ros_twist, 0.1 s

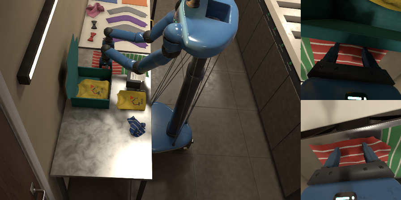R 592 -195 20, 0 0 -100, -97 -23 0, 68. L 547 -3 20, 0 0 -100, 97 23 0, 68. Base. Camera 52 1448 1653, 4 -62 -79, -96 -23 13

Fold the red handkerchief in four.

right_twist: {linear: {x: 0.000, y: 0.000, z: -0.023}, angular: {x: 0.00, y: 0.00, z: 0.00}}
right_gripper: {position: 0.068}
left_twist: {linear: {x: -0.003, y: -0.001, z: -0.022}, angular: {x: 0.00, y: 0.00, z: 0.00}}
left_gripper: {position: 0.068}
cmd_vel: {linear: {x: 0.000, y: 0.000}, angular: {z: 0.00}}
